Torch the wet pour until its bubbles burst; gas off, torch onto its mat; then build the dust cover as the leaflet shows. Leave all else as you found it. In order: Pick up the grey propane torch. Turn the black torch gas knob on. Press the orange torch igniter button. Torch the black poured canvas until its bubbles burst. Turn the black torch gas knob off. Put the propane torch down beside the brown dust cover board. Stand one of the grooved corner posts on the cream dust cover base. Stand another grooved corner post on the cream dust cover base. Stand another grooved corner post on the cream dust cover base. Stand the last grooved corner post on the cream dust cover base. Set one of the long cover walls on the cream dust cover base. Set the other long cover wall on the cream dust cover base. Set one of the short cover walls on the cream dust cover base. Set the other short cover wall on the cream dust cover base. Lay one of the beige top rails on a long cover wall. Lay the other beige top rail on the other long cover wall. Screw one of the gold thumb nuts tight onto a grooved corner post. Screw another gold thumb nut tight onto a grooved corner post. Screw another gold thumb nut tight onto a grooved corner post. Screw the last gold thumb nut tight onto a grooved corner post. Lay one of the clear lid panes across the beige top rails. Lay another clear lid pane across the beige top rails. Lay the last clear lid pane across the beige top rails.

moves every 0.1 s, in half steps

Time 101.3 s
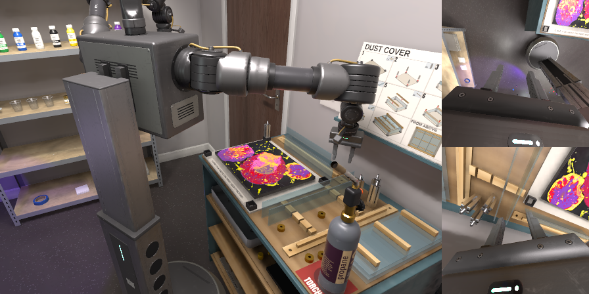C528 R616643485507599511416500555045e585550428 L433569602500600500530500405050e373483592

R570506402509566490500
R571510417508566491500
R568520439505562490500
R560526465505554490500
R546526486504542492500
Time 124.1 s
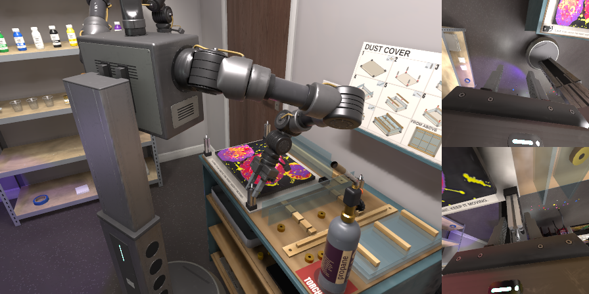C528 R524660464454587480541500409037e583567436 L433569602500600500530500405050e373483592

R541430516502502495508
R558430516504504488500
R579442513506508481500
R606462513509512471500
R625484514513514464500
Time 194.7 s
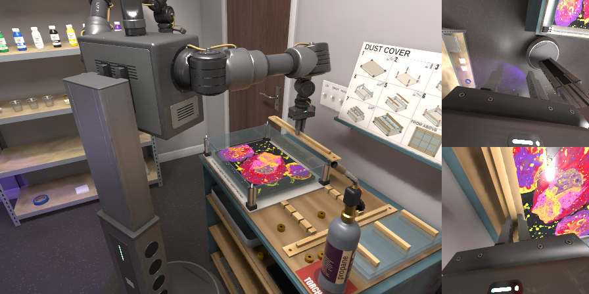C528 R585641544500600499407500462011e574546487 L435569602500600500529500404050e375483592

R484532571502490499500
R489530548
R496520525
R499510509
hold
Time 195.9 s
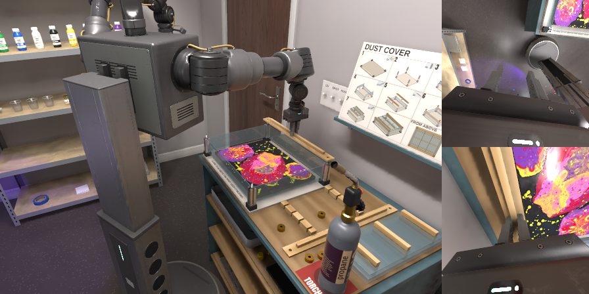C528 R582647554500600500409500459011e565552500 L435569602500600500529500404050e375483592

R500508500
R500508500
R500506500
R500504500
hold
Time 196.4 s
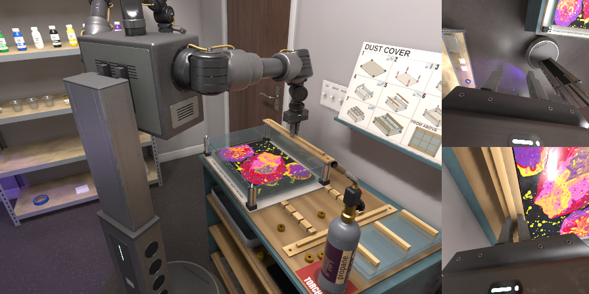C528 R582649554500600500409500459011e564553501 L435569602500600500529500404050e375483592

hold
hold
R499506498
R499512498
R500516500
R500516500500500500517
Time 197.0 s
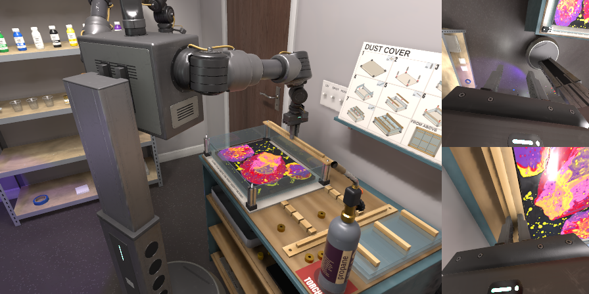C528 R582652554500600500409500459011e564555502 L435569602500600500529500404050e375483592

R500510500
R500504500
hold
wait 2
R500496500
R500490500
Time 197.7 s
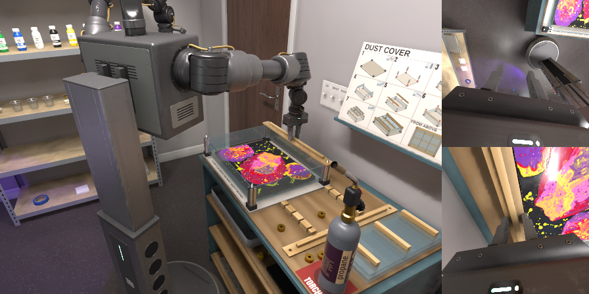C528 R582653554500600500409500459028e563556502 L435569602500600500529500404050e375483592

R501476497
R503460490500498500500
R511450471500488500500
R520450447500480500500
R533460417500468500500
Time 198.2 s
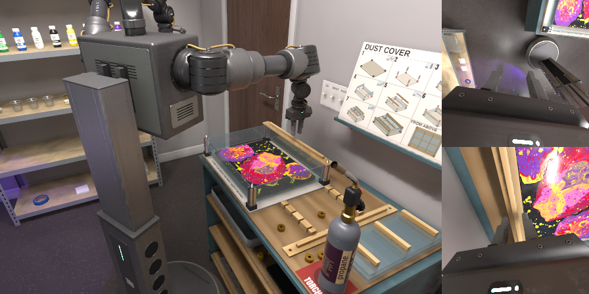C528 R585643548501600500412501452028e570548494 L435569602500600500529500404050e375483592

R537476392501460502500e560458397
R534492376499458503500
R528502370498458501500
R520512366500458500500
R512516369500460500500
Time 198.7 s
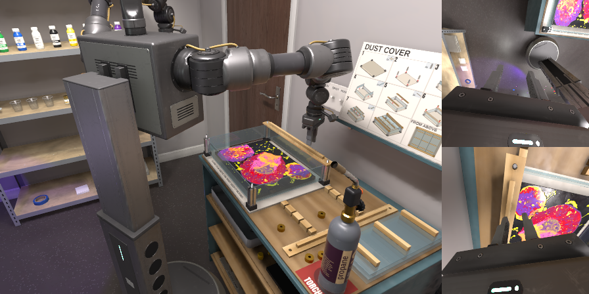C528 R593641517501600500436500423028e584541464 L435569602500600500529500404050e375483592

R511518365500460500500
R510520368500462500500
R510524368498460501500
R512526369498458501504e492516384
R516532372500454500500e486524384
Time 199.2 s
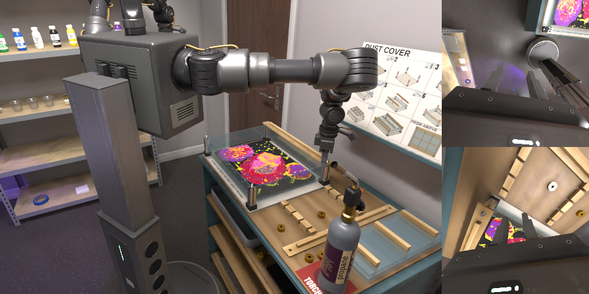C528 R596647482500600500469500405031e586543432 L435569601500600500529500404050e375483592

R517542371500448500500e480530393
R519548375500442500500e477522407
R519550382500442500500e475518420
R518550390500444500500e479516438
R516546399500448500500e478514446
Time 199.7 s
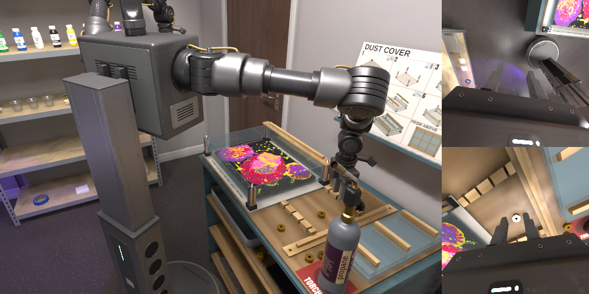C528 R601659449500600500518500402032e580549408 L435569601500600500529500404050e375483592

R513534421500460500500
R510524442499472498500
R506514468499482498500
R501506485
R501502496500498500500
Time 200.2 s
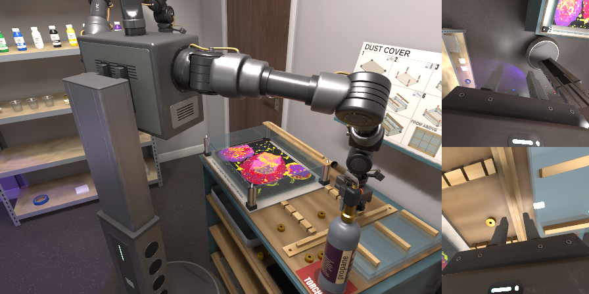C528 R603665436500600500540500409032e577550402 L435569601500600500529500404050e375483592

hold
hold
hold
hold
R500506500
R500516500
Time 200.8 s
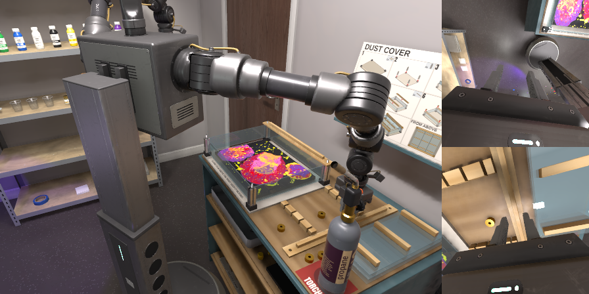C528 R603666436500600500541500409032e578550403 L435569601500600500529500404050e375483592

R500538500
R500556500
R500558500
R500548500
R500530500
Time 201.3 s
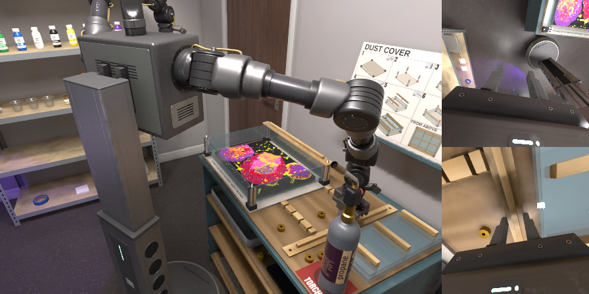C528 R603679436500600500541500409032e580557410 L435569602500600500529500404050e375483592

R500514500
R497504499
hold
R500500500
R500500500500500500474
R500500500
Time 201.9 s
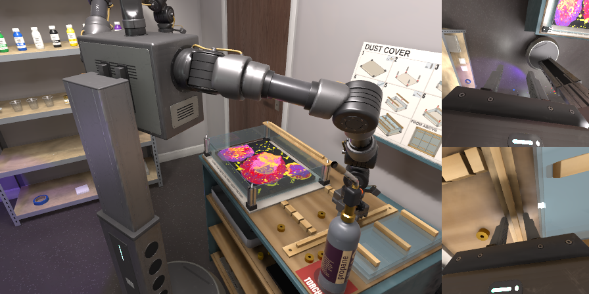C528 R603680436500600500541500409032e580558411 L435569602500600500529500404050e375483592

hold
hold
hold
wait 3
R500498500
R500492500
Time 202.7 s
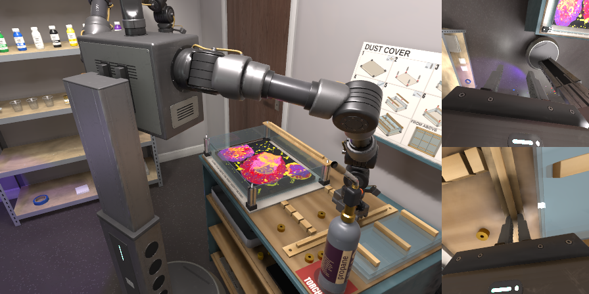C528 R603680435500600500541500409011e580558411 L435569602500600500529500404050e375483592

R498476501
R496456499
R490428501
R484404508
R474390522500498500500
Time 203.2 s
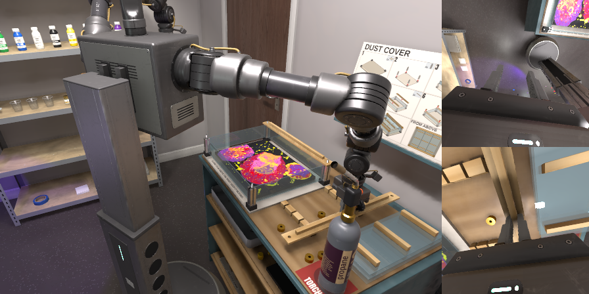C528 R601663437501600500541500409011e577551402 L435569601500600500529500404050e375483592

R462388538500496500500
R447404554499486503500
R434426567499476503500
R420452580498462501500
R410472588500452500500
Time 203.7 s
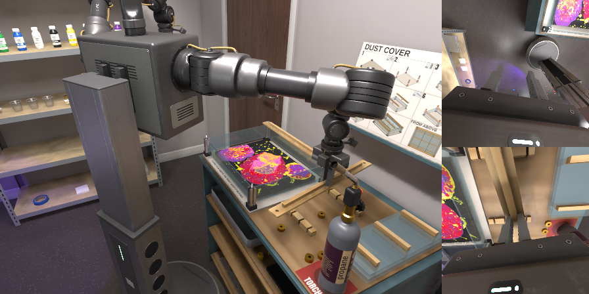C528 R584643453501600500560499420011e576546399 L435569601500600500529500404050e375483592

R402484590501444502500
R398488590499442503500e538502599
R396490591498440501500e540500617
R398490590500442500500e531502635
R396490591501442502500e522504647
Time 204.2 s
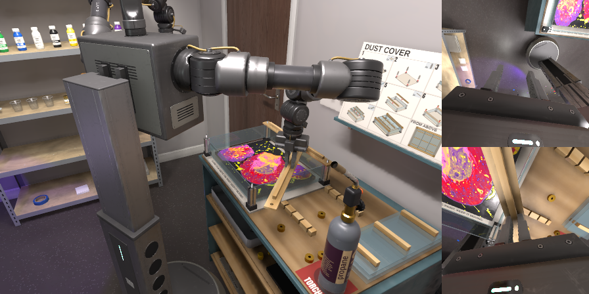C528 R557640477501600500592499461011e585547426 L435569601500600500529500404050e375483592

R398490590501442502500e509494664
R398490590501440502500e495484677
R398488590500442500500
R397488588500442500500e459482679
R397490588500444500500e440480672
